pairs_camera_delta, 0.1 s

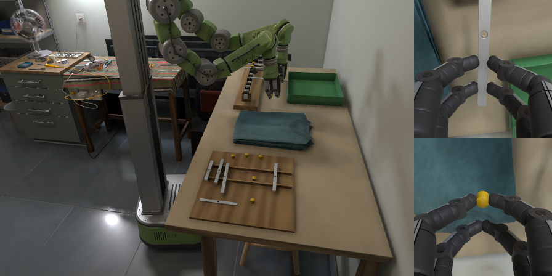R 317 -205 1515, 21 86 47, 38 -51 77, 11, tips 18 -13 146, 18 13 146, -18 4 146, -18 -7 146. L 373 -304 1656, 4 84 55, 38 -52 77, 7, tips 18 11 146, 18 -12 146, -18 -12 146, -18 11 146. Base. Camera 827, -4 -84 -54

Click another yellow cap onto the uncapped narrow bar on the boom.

R: position x=-1 y=+0 z=-1 rotation rx=+0.0 ry=+0.0 rz=+0.0 grip=-11 thumb thumb_x=+0 thumb_y=+11 thumb_z=-4 index index_x=+0 index_y=-16 index_z=-7 middle middle_x=+0 middle_y=-15 middle_z=-9 ring ring_x=+0 ring_y=+15 ring_z=-8 | L: position x=+0 y=+0 z=-1 rotation rx=+0.1 ry=+0.0 rz=+0.0 grip=-7 thumb thumb_x=+0 thumb_y=-12 thumb_z=-6 index index_x=+0 index_y=+16 index_z=-7 middle middle_x=+0 middle_y=+17 middle_z=-8 ring ring_x=+0 ring_y=-17 ring_z=-8 | base forward=-11 left=+52 turn_left=+3.4
